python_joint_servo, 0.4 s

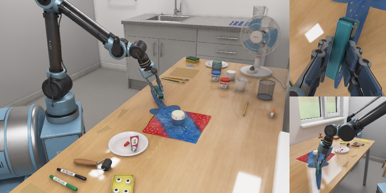R joints 25 5 126 10 69 -117, 811 -216 76, 39 0 -92, -92 0 -39, 26. Camera 471 -1459 651, 19 88 -43, 97 -22 -3
arm.servo_j([0.442, 0.089, 2.195, 0.182, 1.199, -2.043])
arm.gripper.move(0.026)

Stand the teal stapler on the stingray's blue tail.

arm.servo_j([0.437, 0.136, 2.281, 0.179, 1.206, -2.047])
arm.gripper.move(0.054)
